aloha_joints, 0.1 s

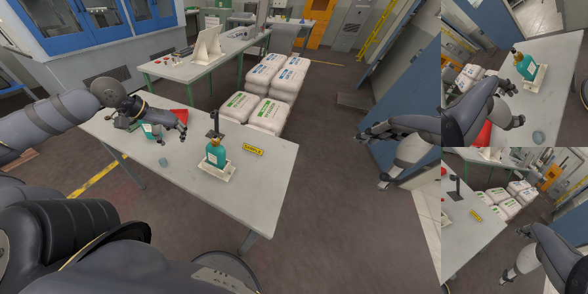R joints 85 56 -47 134 -99 100 -117, 416 -177 1156, 3 9 -100, 98 17 5, 96, tips 15 -12 123, 21 106 124, 4 106 125, -13 107 122, -28 104 102. L joints 117 98 -109 126 102 -62 -17, 395 341 1022, 1 0 -100, -72 70 -1, 51, tips 15 -14 124, 24 -80 126, 7 -80 125, -10 -40 66, -22 -40 59. Torso joints 687. Camera 122 31 1397, 61 27 -74, 40 -92 0
[2.039, 1.705, -1.899, 2.196, 1.777, -1.086, -0.299, 0.54, 0.015, -0.014, 0.124, 0.024, -0.080, 0.126, 0.007, -0.080, 0.125, -0.010, -0.040, 0.066, -0.022, -0.040, 0.059, 1.488, 0.977, -0.813, 2.346, -1.736, 1.743, -2.034, 1.00, 0.015, -0.012, 0.123, 0.021, 0.106, 0.124, 0.004, 0.106, 0.125, -0.013, 0.107, 0.122, -0.028, 0.104, 0.102, 0.687]

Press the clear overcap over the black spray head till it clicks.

[2.050, 1.824, -2.020, 2.213, 1.630, -1.023, -0.255, 0.54, 0.015, -0.013, 0.124, 0.024, -0.080, 0.126, 0.007, -0.080, 0.125, -0.010, -0.040, 0.066, -0.021, -0.040, 0.059, 1.485, 0.979, -0.814, 2.348, -1.740, 1.740, -2.035, 1.00, 0.015, -0.012, 0.123, 0.021, 0.106, 0.124, 0.004, 0.106, 0.125, -0.013, 0.107, 0.122, -0.028, 0.104, 0.102, 0.689]
